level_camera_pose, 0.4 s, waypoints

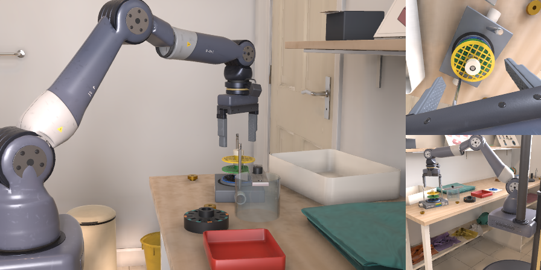R 92 245 1403, 0 100 0, -72 0 -70, 102. Camera 391, 0 16 99, 100 0 0
R523561601500600500428500430102

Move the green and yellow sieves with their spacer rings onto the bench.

R523579601
